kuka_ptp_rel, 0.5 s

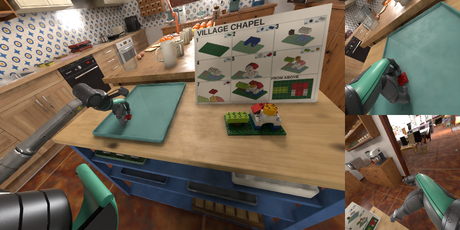R joints 44 109 31 119 -89 82 -65, 467 -318 424, 72 43 -54, 50 -86 -1, 96, tips 15 -12 123, 21 106 124, 4 106 125, -13 107 122, -28 104 102. L joints 140 124 -111 125 -125 76 -136, 402 541 5, 2 -3 -100, -76 -65 0, 26, tips 16 -18 106, 16 -76 108, 6 -44 74, -10 -40 66, -21 -39 59. Torso joints 109. Base. Head 38 25. Camera 213 57 345, 54 56 -63, 58 -79 -19

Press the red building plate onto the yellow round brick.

R: PTP_REL {A1 -0.02, A2 0.05, A3 0.01, A4 0.01, A5 0.02, A6 -0.02, A7 0.03}
L: PTP_REL {A1 -0.21, A2 -0.01, A3 -0.29, A4 -0.17, A5 -0.19, A6 -0.49, A7 0.09}
L: GRIP(15.4)
L: SET_thumb({thumb_x 0.7, thumb_y -8.3, thumb_z -0.1})
L: SET_index({index_x 0.6, index_y 5.9, index_z -0.3})
